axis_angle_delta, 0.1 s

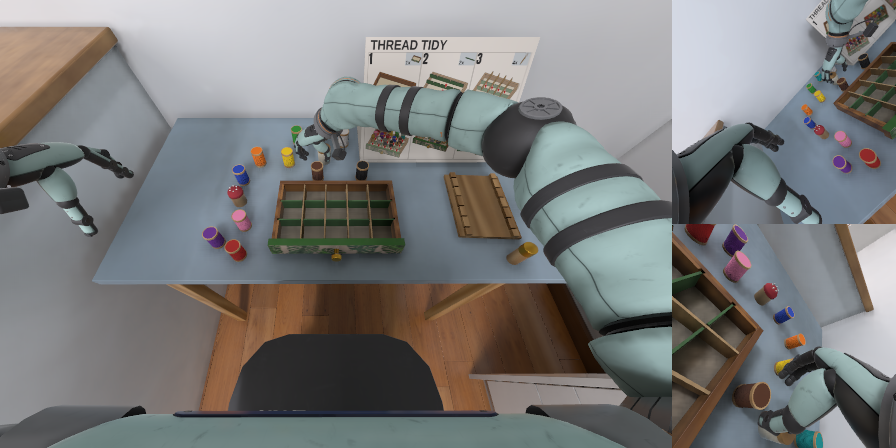R 605 54 82, 21 -14 -97, 27 96 -8, 46, tips 13 10 104, 18 69 105, 3 69 105. L 339 323 258, 0 0 -100, -100 0 0, 81, tips 13 10 103, 18 -89 104, 3 -89 105. Base. Head 0 52. Camera 132 3 532, 52 0 -86, 0 -100 0

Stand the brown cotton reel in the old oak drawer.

right position: 0.1 0.0 -0.3; rotation: -0.02 -0.39 -0.92 0.5; gripper: 4.6; thumb: 0.0 0.0 0.0; index: 0.0 0.0 0.0; middle: 0.0 0.0 0.0
left position: 0.0 -0.1 0.0; rotation: -0.96 -0.25 -0.13 0.1
